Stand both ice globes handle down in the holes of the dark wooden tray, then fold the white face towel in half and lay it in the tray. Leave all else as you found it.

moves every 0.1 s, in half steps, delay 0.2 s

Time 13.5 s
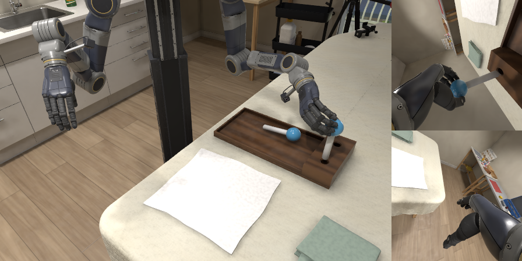C536 R404619436500600500526500403096t515488623i521606624m504606625r487607622l472604602e393627509 L590633429571539441564500577044t515482624i521422625m504422626r488428622l472427609e536632543

L499534503
L499540503
L499540503
L499530503
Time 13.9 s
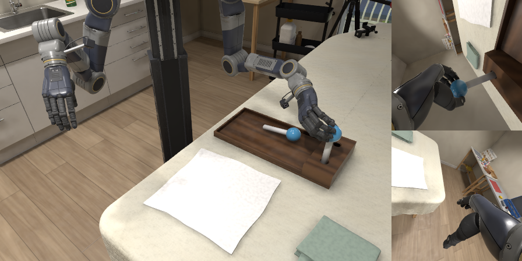C536 R404619436500600500526500403096t515488623i521606624m504606625r487607622l472604602e393627509 L590639429571538440564501577044t515482624i521422625m504422626r488428622l472427609e532632542

L499518503
hold
hold
Lt502480496i499512498
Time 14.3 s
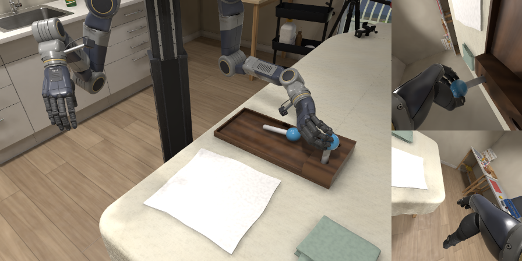C536 R404619436500600500526500403096t515488623i521606624m504606625r487607622l472604602e393627509 L590646429571538440564501577044t515482624i521422625m504422626r488428622l472427609e529632542

hold
Lt502485498i499509499m500506499
L499498503t500495500i500503500m500502500
L496498505t499501500i500499500m500499500r500499500l500499500
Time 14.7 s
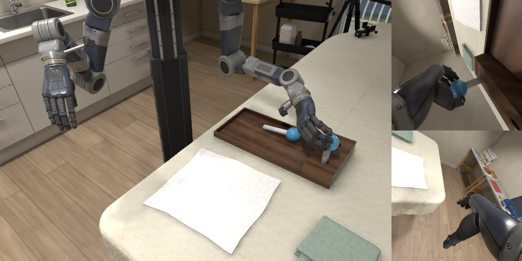C536 R404619436500600500526500403096t515488623i521606624m504606625r487607622l472604602e393627509 L590646430571538440564501577044t515482624i521422625m504422626r488428622l472427609e529632542

L491494508t499502500i500498500m500498500r500497500l500497500
L484490516t499503500i500497500m500496500r500496500l500496500
L473486524t500504500i500496500m500495500r500495500l500495500
L467480530t500509500i500493500m500493500r500488500l501490501e415496476
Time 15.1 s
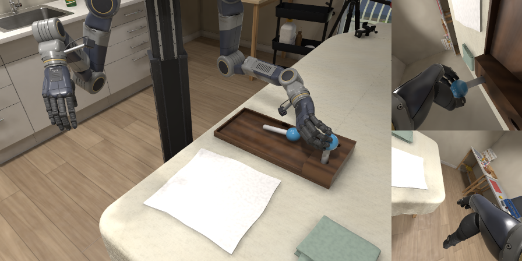C536 R404619436500600500526500403096t515488623i521606624m504606625r487607622l472604602e393627509 L589645431571538440564501577049t515484624i521420625m504421626r488426622l472425609e524633541

L468480534503500505500t500507500i500496500r500489500e430492483
L471486535510500510500i500498500m500498500l501496500
L484490533514500517500l500497499
L494494531519500524500
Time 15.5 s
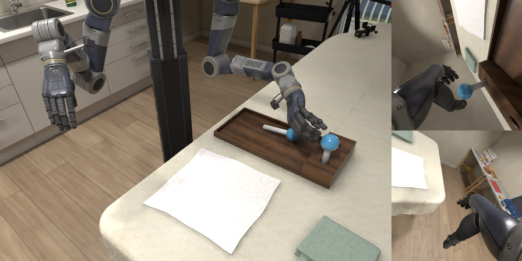C536 R404619436500600500526500403096t515488623i521606624m504606625r487607622l472604602e393627509 L582641437570541441564501577063t515492625i521414625m504414626r488414622l473414610e508631537

L502498528523500526500
L504498527524500527500
L502498528524500527500
L499498527524500527500
